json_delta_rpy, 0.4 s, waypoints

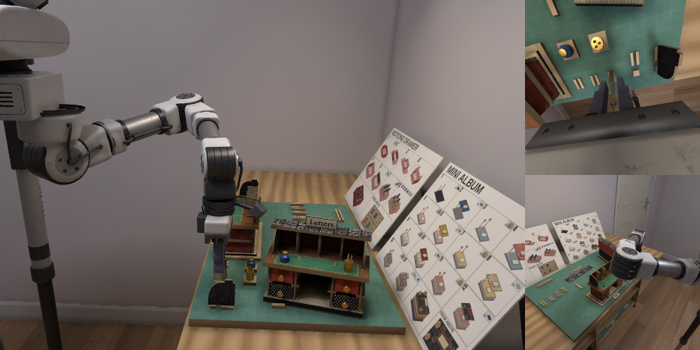R 587 -131 65, 0 -1 -100, -16 -99 1, 18. Base. Camera 544 -921 506, 15 94 -29, 99 -15 3

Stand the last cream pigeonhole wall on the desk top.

{"arm": {"position": {"x": 0.1, "y": 0.0, "z": 1.1}, "rotation": {"roll": 0.0, "pitch": -0.1, "yaw": 0.0}, "grip": 0.00}}
